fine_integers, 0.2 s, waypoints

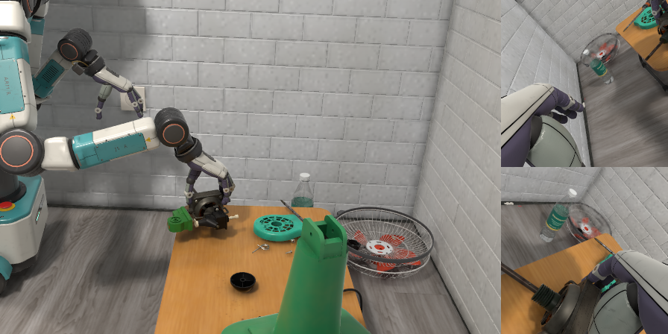R 590 -330 343, -7 -1 -100, 98 19 -7, 72, tips 15 2 123, 21 89 123, 3 89 123, -12 82 120, -28 83 106. L 382 -15 457, 0 0 -100, -100 0 0, 93, tips 15 10 122, 21 -103 119, 4 -105 123, -13 -106 119, -28 -102 98. Camera 435 -1469 951, 20 89 -41, 98 -20 4
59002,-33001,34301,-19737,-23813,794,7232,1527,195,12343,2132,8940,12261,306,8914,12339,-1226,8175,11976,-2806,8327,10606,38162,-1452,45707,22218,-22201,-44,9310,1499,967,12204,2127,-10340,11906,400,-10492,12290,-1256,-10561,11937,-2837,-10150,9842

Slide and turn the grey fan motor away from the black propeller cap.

58895,-31579,34761,-21247,-22457,814,5735,1846,5187,11047,2033,5712,12061,356,7174,12108,-1227,8208,11976,-2801,8329,10629,38130,-1436,45761,22221,-22203,-22,9310,1499,967,12204,2127,-10340,11906,400,-10492,12290,-1256,-10561,11937,-2837,-10150,9842
